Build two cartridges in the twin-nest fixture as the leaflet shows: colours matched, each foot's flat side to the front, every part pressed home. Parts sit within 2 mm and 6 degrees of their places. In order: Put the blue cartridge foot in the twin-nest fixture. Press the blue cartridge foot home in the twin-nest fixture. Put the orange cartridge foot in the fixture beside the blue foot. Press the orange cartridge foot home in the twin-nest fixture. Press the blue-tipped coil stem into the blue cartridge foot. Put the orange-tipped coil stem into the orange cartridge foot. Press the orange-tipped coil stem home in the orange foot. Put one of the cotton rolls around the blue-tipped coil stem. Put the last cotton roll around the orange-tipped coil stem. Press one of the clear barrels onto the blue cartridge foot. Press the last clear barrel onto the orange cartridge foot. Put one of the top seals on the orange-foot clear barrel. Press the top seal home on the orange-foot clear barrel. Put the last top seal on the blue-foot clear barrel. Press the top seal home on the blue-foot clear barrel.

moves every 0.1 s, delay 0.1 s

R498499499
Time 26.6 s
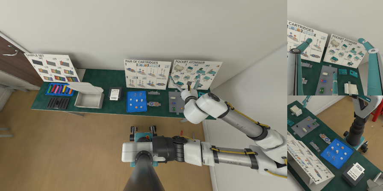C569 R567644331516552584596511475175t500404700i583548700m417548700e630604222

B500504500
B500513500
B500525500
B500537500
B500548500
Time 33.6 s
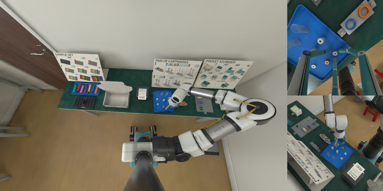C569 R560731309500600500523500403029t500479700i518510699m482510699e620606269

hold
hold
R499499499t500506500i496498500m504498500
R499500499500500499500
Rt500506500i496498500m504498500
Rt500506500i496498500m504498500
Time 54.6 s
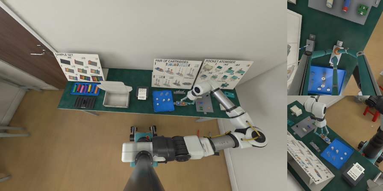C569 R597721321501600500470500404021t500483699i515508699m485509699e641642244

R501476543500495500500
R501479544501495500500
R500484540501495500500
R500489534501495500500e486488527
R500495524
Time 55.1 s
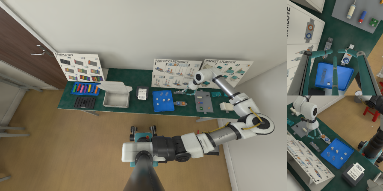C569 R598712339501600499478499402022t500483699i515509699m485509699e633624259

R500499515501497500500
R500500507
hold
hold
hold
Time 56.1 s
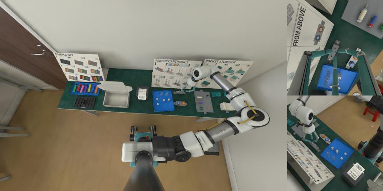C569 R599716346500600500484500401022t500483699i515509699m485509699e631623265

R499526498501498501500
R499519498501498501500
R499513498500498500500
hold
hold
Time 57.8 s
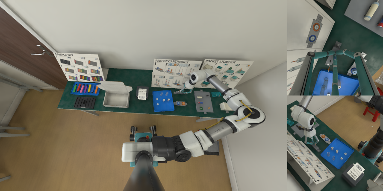C569 R598727346500600500487500401002t500492699i507504699m494504699e631626267

Rt500501500i497498499m503498499
Rt500503498i495497497m505497497
hold
R499497499
R499494499
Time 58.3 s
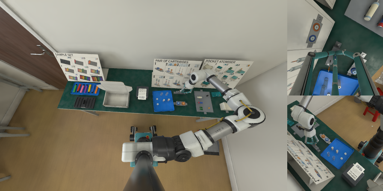C569 R598727346500600500487500401000t500493699i505503699m496503699e631626267

R499489499
R499486499
R499484499
R499484498
R495487491
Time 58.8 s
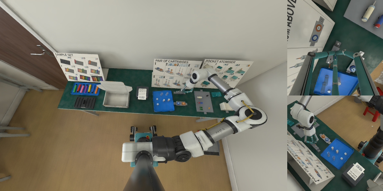C569 R598722346500600500487500401000t500493699i505503699m496503699e631625266

R491491482e508507487
R486493471
R483495462
R479496455
R478497452
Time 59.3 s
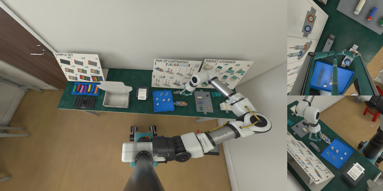C569 R594719335500600501487501401000t500493699i505503699m496503699e634627259

R479499456
R482502463
R486503473
R491503481
hold
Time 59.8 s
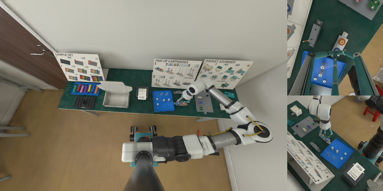C569 R586719319500600501487501401000t500493699i505503699m496503699e639634249

R498500495i496497498m503498499
R499499499500500501500
hold
hold
R497499498
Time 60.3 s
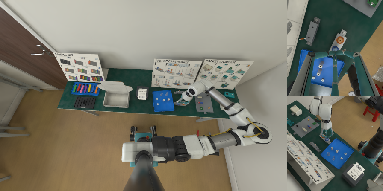C569 R585720317499600500487500401000t500493699i505503699m495503699e640636247

R496499498500500499500
R496500498
R498501499
R499502499
R499503499
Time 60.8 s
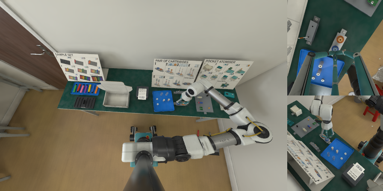C569 R585720317500600500487500401000t500493699i505503699m495503699e639635248

R499503499
R499503499
R499503499
R500503499
hold
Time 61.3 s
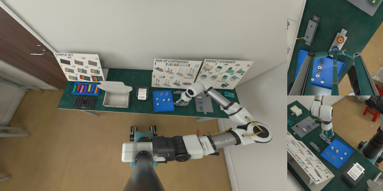C569 R585722317500600500487500401000t500493699i505503699m495503699e639635248

hold
hold
R499500500
R499502500
R499503499
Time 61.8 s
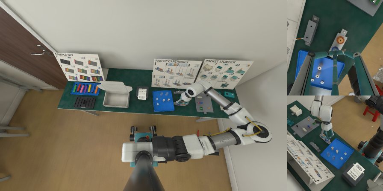C569 R585723317500600500487500401000t500494699i505503699m495503699e639635248

R499504499
R499504499
R499505499
hold
hold
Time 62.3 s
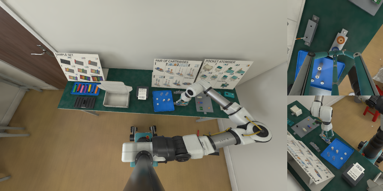C569 R585724318500600500487500401000t500494698i505503698m495503699e640635249

hold
R500501499t500502500i498497500m503498499
R500499499t500501500i499499500m501499500
Rt500499500i501500500m499500500
R499498499i501501500m499501500
R499493499t500498500i501501500m498501500
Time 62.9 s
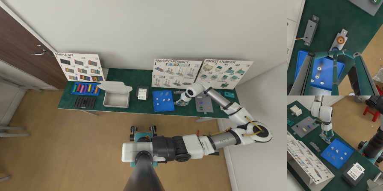C569 R585724317500600500487500401001t500493699i506503699m495503699e640635249

R499485499t500497500i502501500m498502500e502505496
R498475499t500494500i505503500m493504500
R499467499t500493500i506504500m492505500
R499459505i505503500
R500458513t500497501i503502501
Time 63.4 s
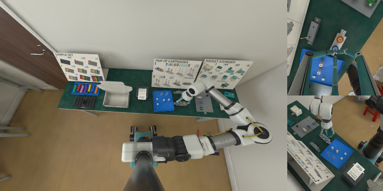C569 R585717317500600500487500401015t500486699i511507699m488507699e640635248

R501470528
R502486541
R503501549i501500500e481476536
R504509550e481483537
R503511544e484492533
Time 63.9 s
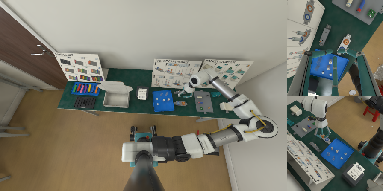C569 R586706331500600500487500401021t500483700i515509700m485509699e634623257

R502510535
R501508525
R501505517
hold
R500500502
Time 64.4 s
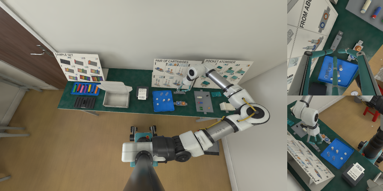C569 R587711346500600499487499401022t500483700i515509700m485509699e627619268

hold
R499499499
hold
R499499499
R499504499
R499510498
R499519498
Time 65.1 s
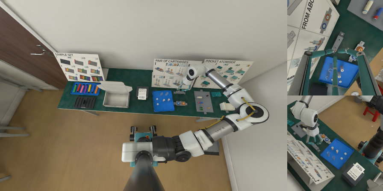C569 R588712347500600500487500401022t500483700i515509700m485509699e627620269

R499525499
R499528499
R499526499
R499519498
R499512498
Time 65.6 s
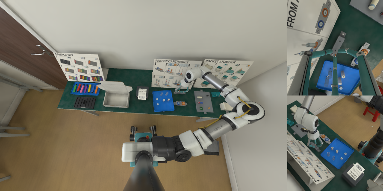C569 R588723347500600500487500401022t500483700i515509700m485509699e627622271

R499506499
hold
hold
hold
Rt500503500i497499500m502499500
R500499498t500505500i495497500m504498500
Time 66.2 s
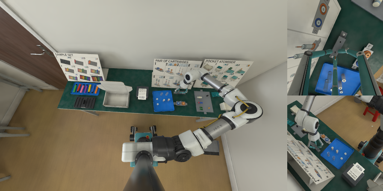C569 R588726347500600500487500401022t500483700i515509700m485509699e627623272

Rt500505500
Rt500505500i495497500m504498500
Rt500505500i495497500m504498500
Rt500505500i495497500m503498500
Rt500505500i495497500m503498500
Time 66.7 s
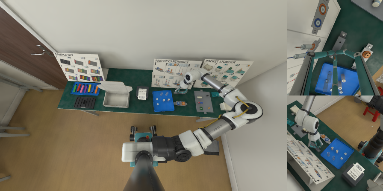C569 R588727347500600500487500401005t500492700i507504700m491505699e627623272

Rt500505500i496498500m503498500
Rm504498501
Rt500503499i496497498m503498499
Rt500504498i494496497m505497497
R499498499
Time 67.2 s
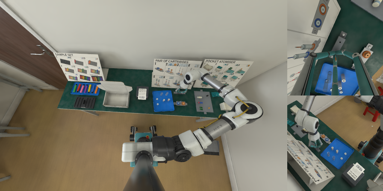C569 R588726347500600500487500401000t500495700i504502700m493504700e627623272

R499496499i495498498
R499493499
R499490499
R499487499
R499484499e502501497
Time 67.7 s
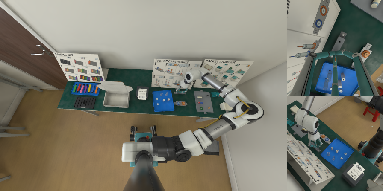C569 R588724347500600500487500401000t500496699i504502699m493504699e627623272

R499483498
R501485492
R503486484
R506485475
R510484467
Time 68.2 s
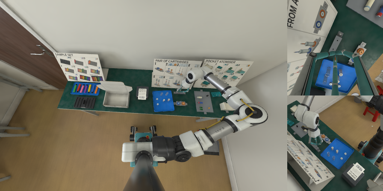C569 R589718344500600500487500401000t500496699i504502699m493504699e629622268

R512484460
R513485455i495499498
R513491452e523540455
R513498454e521552457
R510509463
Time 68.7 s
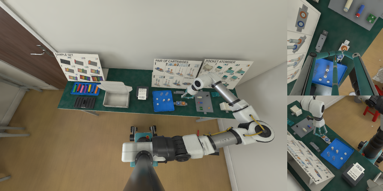C569 R595713325500600501487501401000t500496699i504502699m492505699e638632250

R506516474
R503518486
R501514493
R500508497
hold
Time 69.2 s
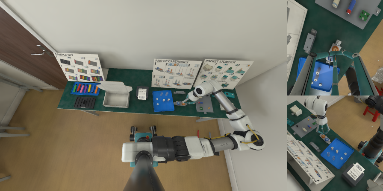C569 R597719317500600500487500401000t500496699i504502699m492505699e642648240

hold
hold
R496498498498500503500
R495498498496500506500
R497498499494500508500
R501498501494500509500
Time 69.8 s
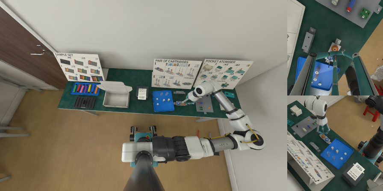C569 R596719316497600498487498401000t500496699i504502699m492505699e642648240

R503499502494500510500
R504499502495500510500
R504499502495500509500
R504499502495500508500
hold
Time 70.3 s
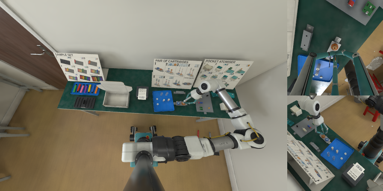C569 R597719316482598489488487402000t500496699i504502699m492505699e642646241

R500500500499500503500
R499500499500500501500
R499501499
R499502499
R499503499
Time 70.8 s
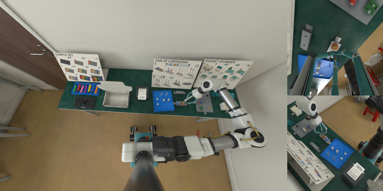C569 R597720317477596486489483402000t500496699i504502699m492505699e642645242

R499503499
R499503499
R499503499
R499503499
hold
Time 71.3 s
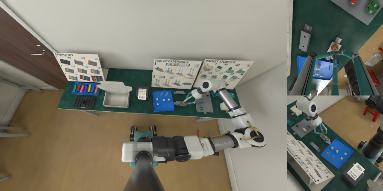C569 R597722317477596486489483402000t500496699i504502699m492505699e642645242

hold
hold
R499496499
R499493499
R499491499
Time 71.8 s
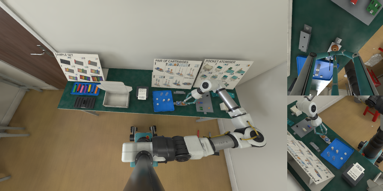C569 R597722317477596486489483402000t500496699i504502699m492505699e642645242

R499491499
hold
R499496499
hold
hold
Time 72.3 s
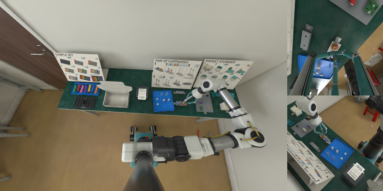C569 R597720317477596486489483402000t500496699i504502699m492505699e642645242

hold
R500500499502500497500
R501500499503500494500
R499500498504500492500
R497499497505500492500
R495499497505500492500
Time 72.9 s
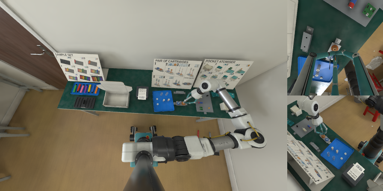C569 R598720317484598489488487402000t500496699i504502699m492505699e642646242

R495498497505500492500
R496498498503500494500
R498499498
R499500499
R499501499
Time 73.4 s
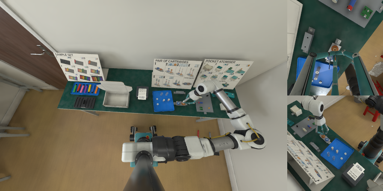C569 R597720317493600495487494401000t500496699i504502699m492505699e642646241

R499502499
R499503499
R499504499
R499504499
R499503499
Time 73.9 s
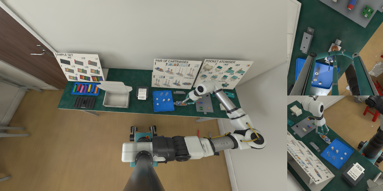C569 R597722317493600494487494401000t500496699i503502699m492505699e642647241

R499504499
hold
hold
hold
hold
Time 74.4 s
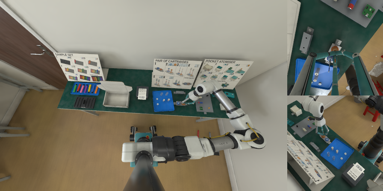C569 R597723317493600495487494401000t500497699i503502699m491505699e642647241

R500499499
R500496499t500502499i496500499m508497497
R499493499
R499492499
hold
